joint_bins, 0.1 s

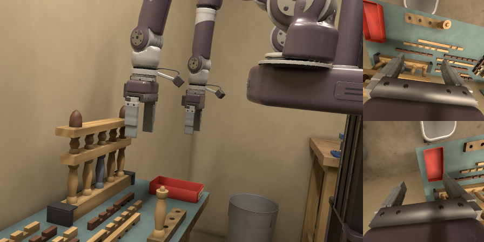R joints 9 30 34 114 10 3 -19, 342 -232 224, 0 1 -100, 0 100 1, 94. L joints -17 44 4 116 0 15 17, 402 87 254, 0 0 -100, 0 100 0, 94. Torso joints 916. Base. Camera 97 793 382, 27 -95 -13, -96 -28 9

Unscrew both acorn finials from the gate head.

125 128 120 129 119 134 142 233 131 127 125 124 128 136 121 222 128 128 128 128
